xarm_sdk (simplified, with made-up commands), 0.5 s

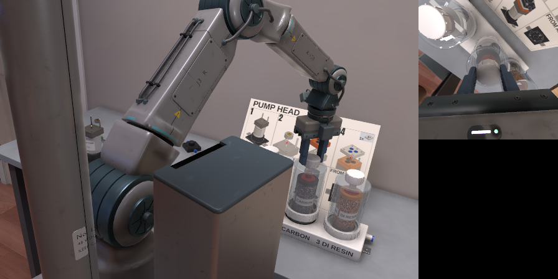R 11 -583 1026, 1 -1 -100, -48 -88 0, 42. Base. Camera -351 277 1497, 58 -69 -44, -75 -66 6
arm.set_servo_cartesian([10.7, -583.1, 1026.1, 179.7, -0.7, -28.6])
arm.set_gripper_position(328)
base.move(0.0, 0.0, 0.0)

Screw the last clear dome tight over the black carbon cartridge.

arm.set_servo_cartesian([8.9, -582.1, 1023.6, 180.4, 0.1, -90.9])
arm.set_gripper_position(261)
